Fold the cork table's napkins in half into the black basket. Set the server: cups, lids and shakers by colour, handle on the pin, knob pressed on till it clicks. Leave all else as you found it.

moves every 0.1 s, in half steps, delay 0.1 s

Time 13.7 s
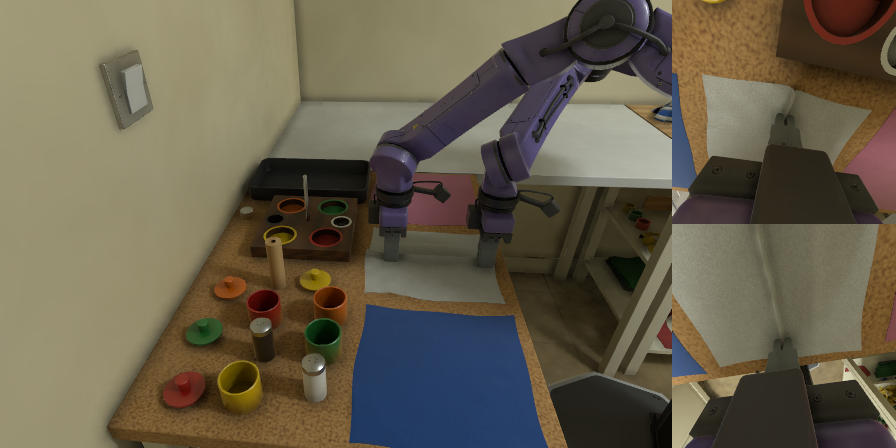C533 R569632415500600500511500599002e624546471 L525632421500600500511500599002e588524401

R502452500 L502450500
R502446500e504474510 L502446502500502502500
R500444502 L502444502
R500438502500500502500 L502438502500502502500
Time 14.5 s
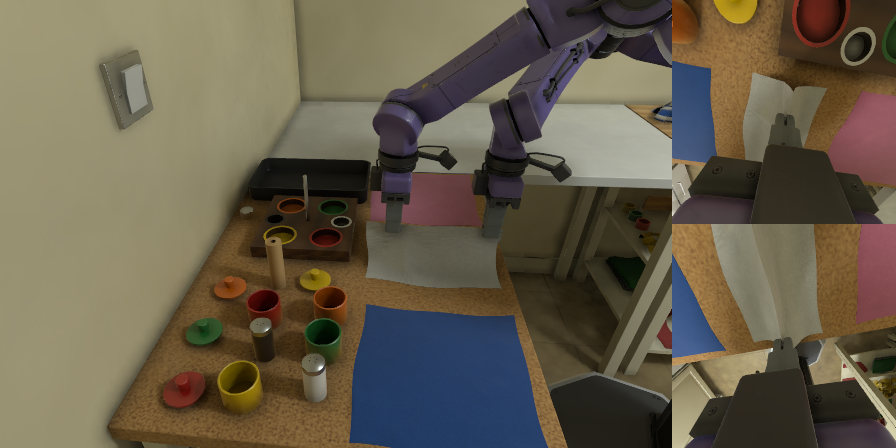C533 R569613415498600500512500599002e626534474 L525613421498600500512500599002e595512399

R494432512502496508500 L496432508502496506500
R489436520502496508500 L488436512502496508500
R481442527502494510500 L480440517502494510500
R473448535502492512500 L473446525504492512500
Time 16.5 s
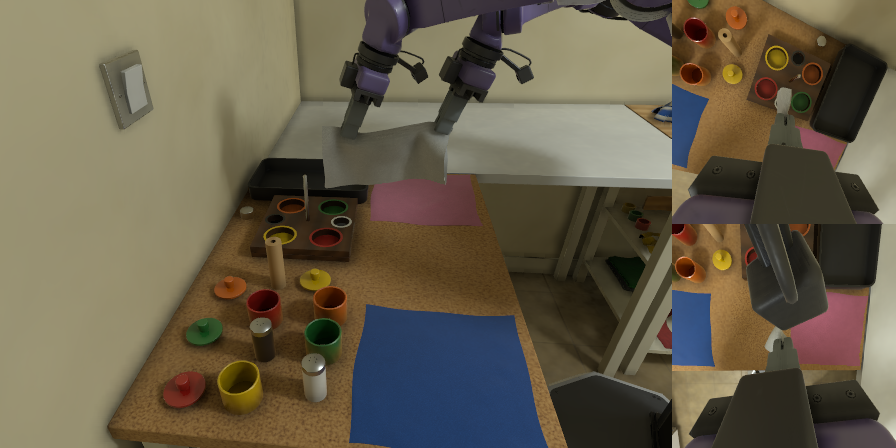C533 R547575444466594505492492599002e634521490 L503575440465594505492491599002e596510399

L500500500
hold
hold
hold
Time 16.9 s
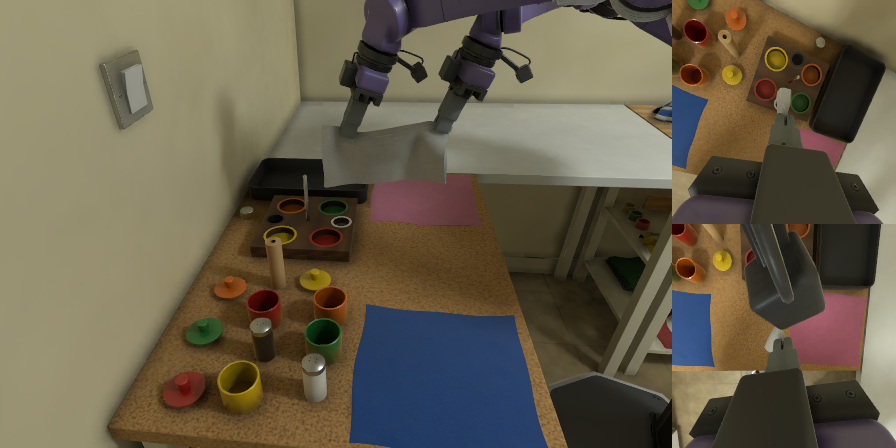C533 R547575444465594505492491599002e634521490 L503575440465594506492491599002e596510399

hold
hold
hold
B505500494
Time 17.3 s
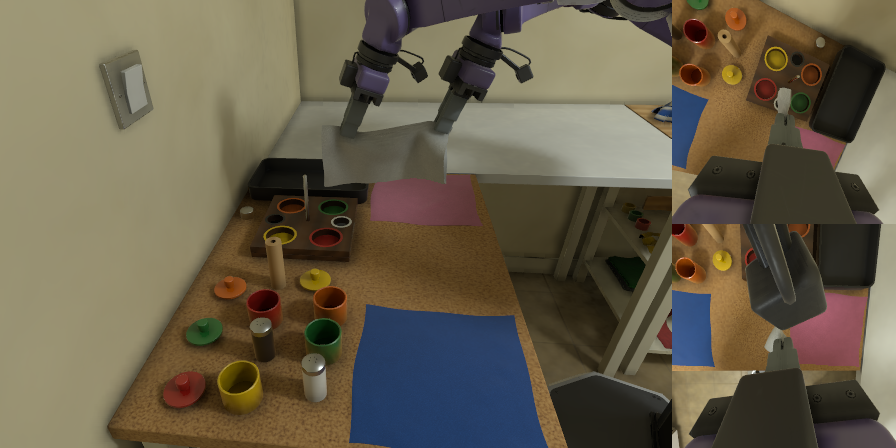C533 R547575444466594505492491599002e634521490 L503575440465594506492491599002e596510399

B518500479
R498500504 L498502504 B534499461
B545498447
R490508516 L490510516 B548498445
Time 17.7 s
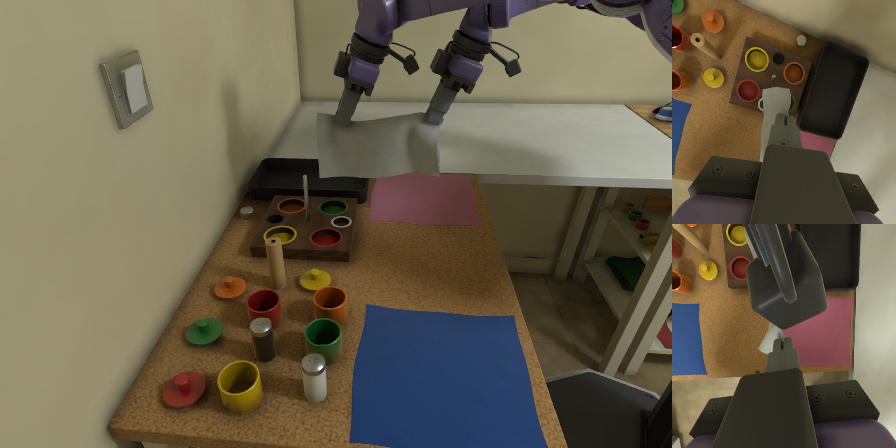C533 R543574457465593509499491600002e633521496 L499574456465593509500490600002e590510407

B541498453
B527499470
R512490486 L510490488 B513500488
L511488478 B514500500
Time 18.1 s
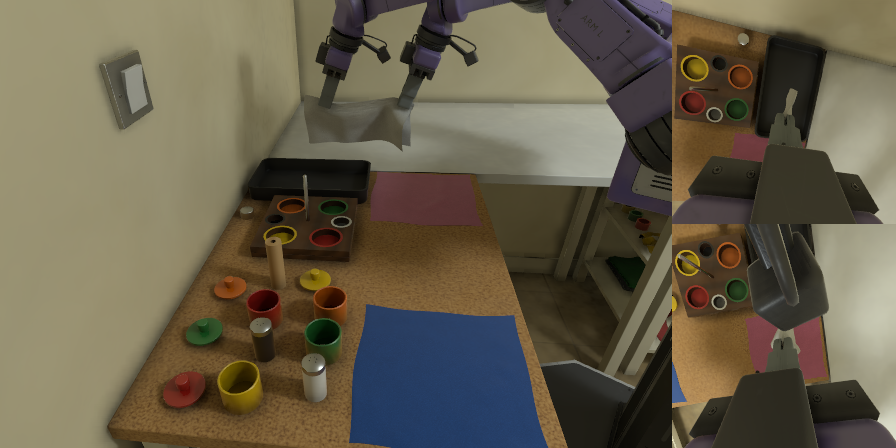C533 R535576485468594511511493599002e631521511 L491576490467594511511492599002e577511429

B527500502
R500498496 B542500502
R483516519498500498500 B549500501
B548500500
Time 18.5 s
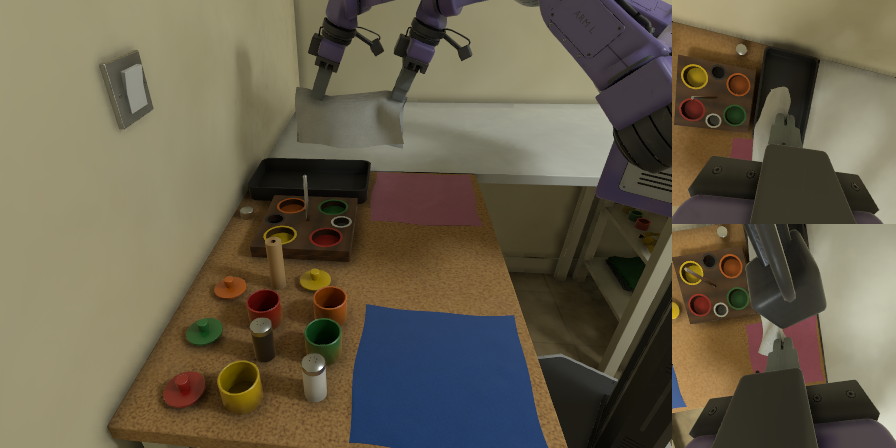C533 R525574490467594512511491599002e619521520 L481574495466593512511491599002e564510438

B538500500
R514488486 B521500500
hold
hold
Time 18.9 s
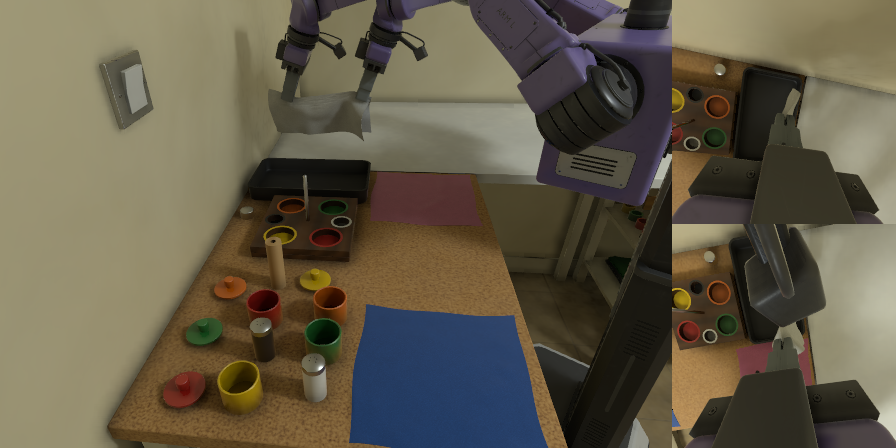C533 R513577499468594511510492599002e612519527 L469577504468594511511492599002e558507443

R524486485 L523482481 B494500501
B487500503
hold
hold
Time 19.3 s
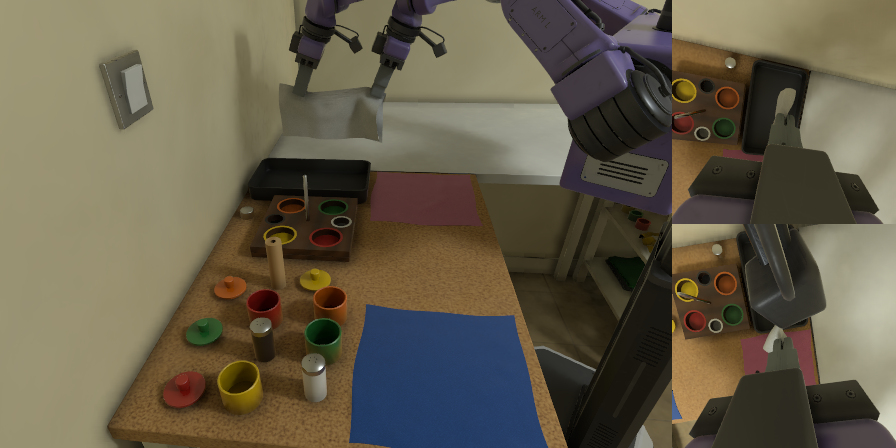C533 R520573493466593512510491599002e613520524 L476573497466593512511491599002e559510441

hold
hold
hold
hold
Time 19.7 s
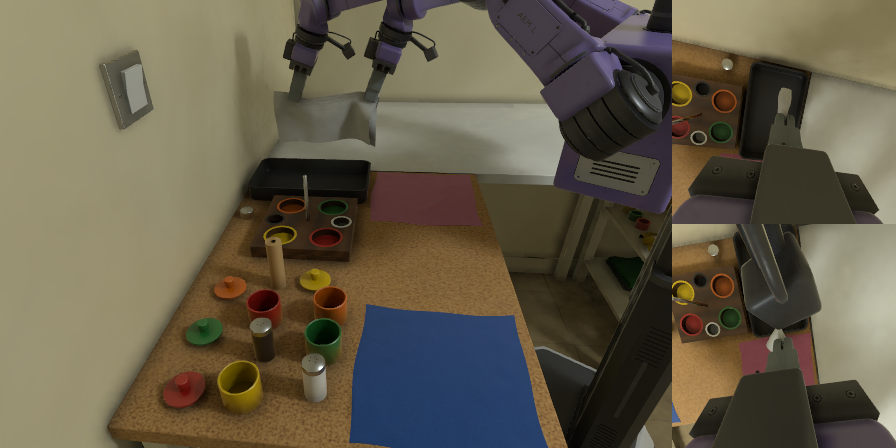C533 R517575495467594511510492599002e612521524 L473576499467594512510491599002e558511442

hold
R496504502
hold
hold
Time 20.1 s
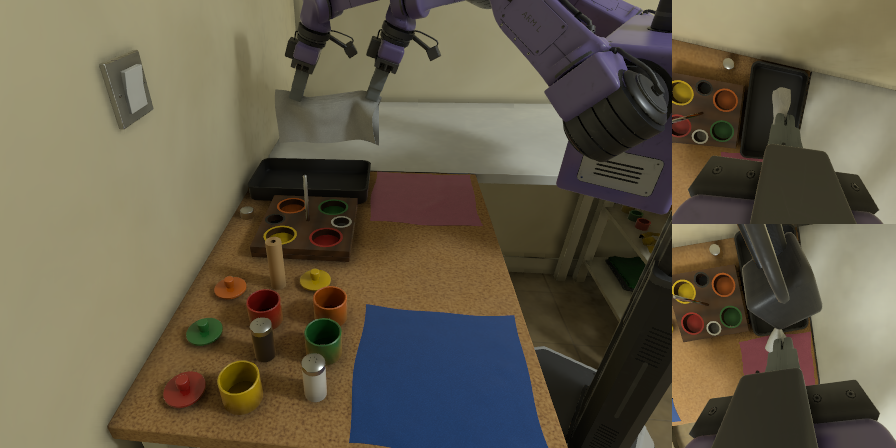C533 R518575495467594511510492599002e612521524 L474575499467594512510491599002e558511442

hold
R502498500
hold
hold
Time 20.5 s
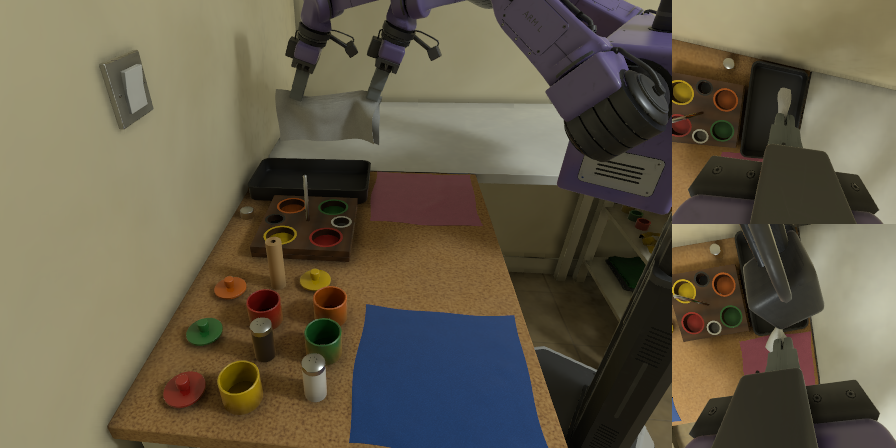C533 R518575495467594511510491599002e612521524 L474575499467594512510491599002e558510442

hold
B499500500
B497500500
B495500500
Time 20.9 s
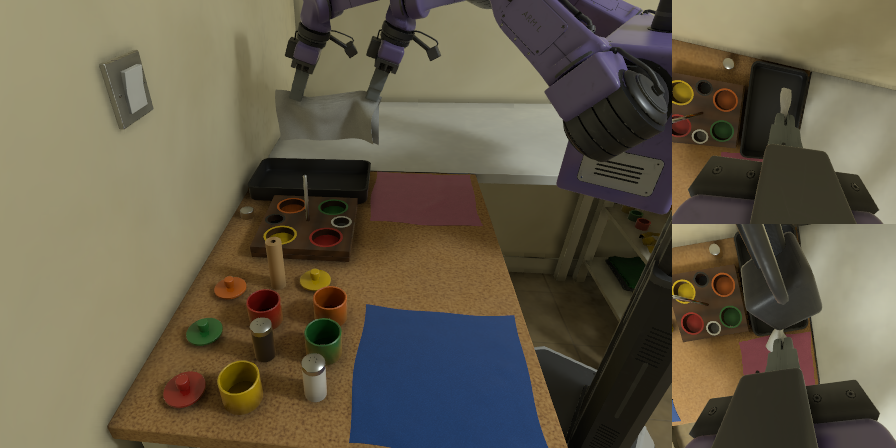C533 R518575495467594511510491599002e613521524 L474575499467594512510491599002e559510442

B495500500
B496500500
B502500500
hold
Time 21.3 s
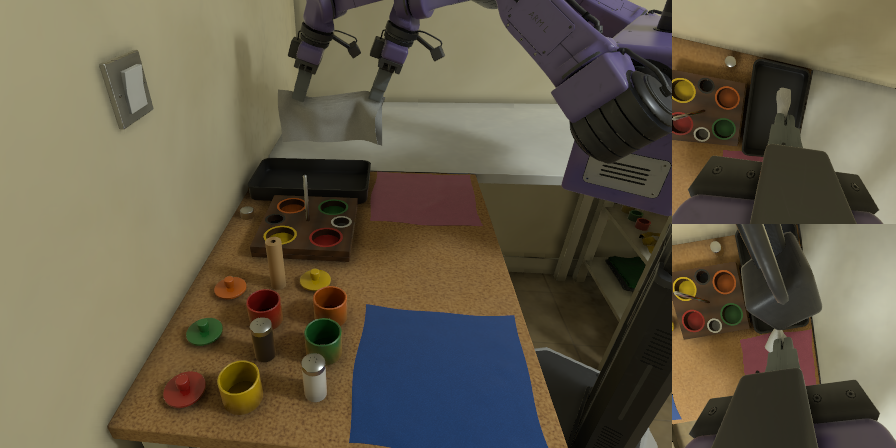C533 R520575494467594512510491599002e614521523 L476575498466593512511491599002e560510441

hold
R498502502
hold
hold
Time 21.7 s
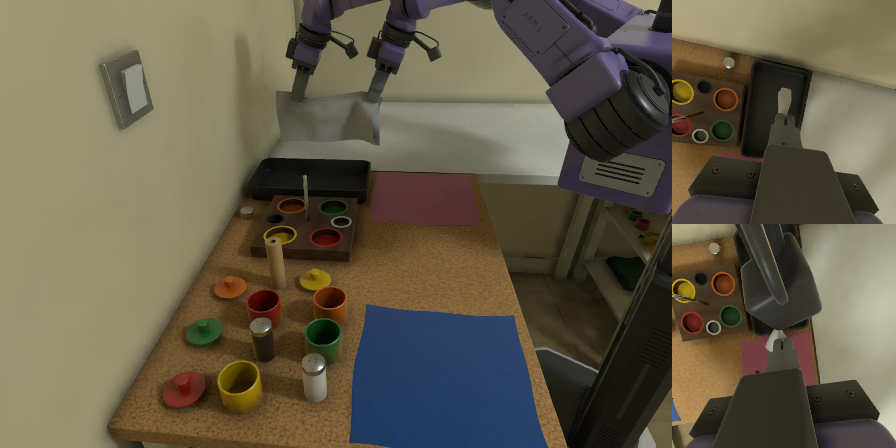C533 R519575494467594511510491599002e613521524 L475575498467594512511491599002e559511441

hold
hold
hold
hold
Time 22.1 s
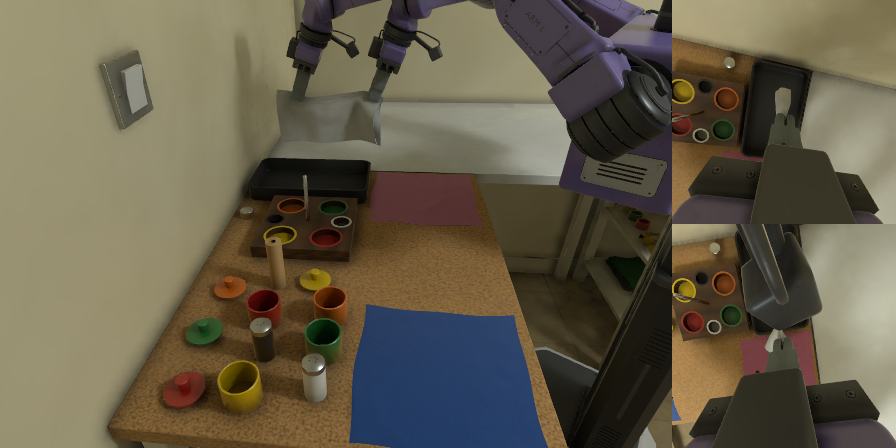C533 R519575494467594511510491599002e613521524 L475575498467594512510491599002e559510441

hold
hold
hold
hold
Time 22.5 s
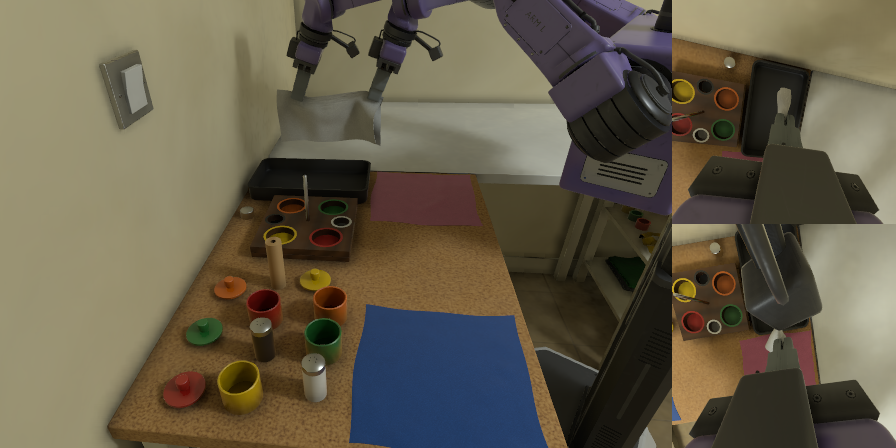C533 R519575494467594511510491599002e613521524 L475575498467594512511491599002e559510441

hold
hold
hold
hold
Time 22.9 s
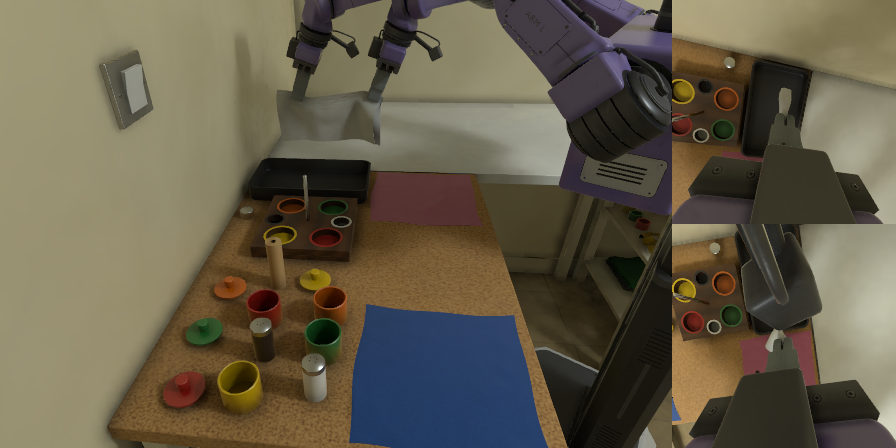C533 R519575494467594511510491599002e613521524 L475575498467594512511491599002e559510441

hold
hold
hold
hold
